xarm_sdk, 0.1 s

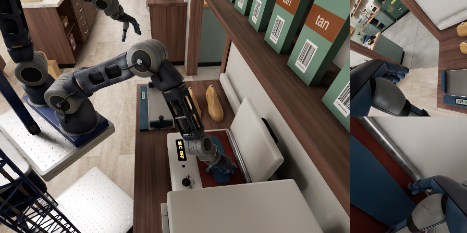R 436 -693 997, 0 0 -100, 64 -77 0, 81, tips 13 -11 103, 20 89 104, 5 90 105, -8 34 56. L 602 -60 1311, 0 0 -100, -100 0 0, 81, tips 13 10 103, 18 -89 104, 3 -89 105, -11 -90 102. Camera -30 -821 1747, 56 43 -71, 62 -78 1
right.set_servo_cartesian([436.0, -693.2, 996.5, 179.9, -0.1, 39.7])
right.set_gripper_position(850)
right.move_thumb(12.9, -10.6, 103.1)
right.move_index(19.7, 88.9, 104.4)
right.move_middle(5.5, 89.7, 105.5)
right.move_ring(-8.5, 33.6, 55.6)
left.set_servo_cartesian([602.3, -59.5, 1310.6, 179.9, 0.1, -90.0])
left.set_gripper_position(850)
left.move_thumb(12.6, 10.3, 103.3)
left.move_index(17.8, -89.0, 104.3)
left.move_middle(3.4, -89.5, 105.3)
left.move_ring(-10.6, -90.1, 102.1)

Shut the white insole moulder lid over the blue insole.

right.set_servo_cartesian([436.4, -693.0, 998.4, 179.9, -0.1, 39.7])
right.move_thumb(13.0, -10.4, 103.2)
right.move_index(19.7, 89.6, 103.9)
right.move_middle(5.4, 89.8, 105.4)
right.move_ring(-8.5, 34.0, 55.0)
left.set_servo_cartesian([602.6, -59.5, 1310.5, 180.0, 0.0, -90.0])
